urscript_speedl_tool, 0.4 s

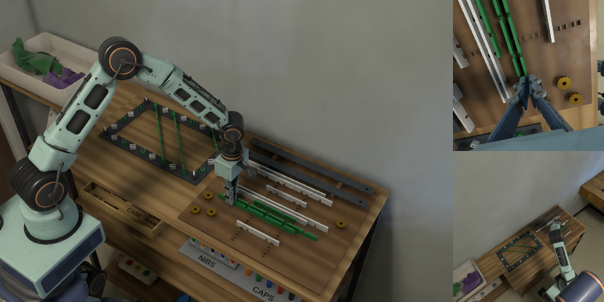R 12 1107 1002, 0 100 0, -56 0 -83, 4. Base. Camera 1147, 0 67 74, 100 0 0

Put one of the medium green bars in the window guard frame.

speedl(in_tool([-0.017, -0.011, -0.086, 0.00, -0.01, 0.03]), a=5)
rq_move(255)
set_base([0.000, 0.000, 0.000])
